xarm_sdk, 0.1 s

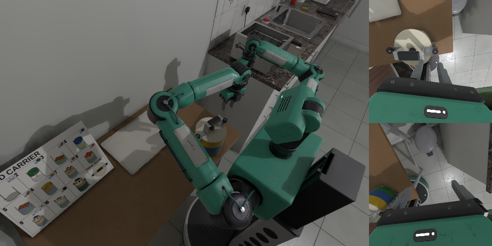R 447 -501 250, 0 0 -100, -16 -99 0, 110. L 347 -182 292, 0 -1 -100, -36 -93 1, 38. Base. Camera 93 538 1034, 36 -52 -78, -76 -65 8
right.set_servo_cartesian([446.6, -500.6, 250.3, -179.8, -0.1, -9.1])
right.set_gripper_position(847)
left.set_servo_cartesian([347.1, -182.0, 292.1, 179.7, -0.3, -21.3])
left.set_gripper_position(291)
base.move(0.0, 0.0, 0.0)

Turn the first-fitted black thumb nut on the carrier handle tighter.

right.set_servo_cartesian([446.8, -500.6, 250.3, -179.8, -0.1, -9.1])
left.set_servo_cartesian([351.6, -166.9, 293.2, 179.7, -0.3, -2.3])
base.move(0.1, -0.1, 0.0)
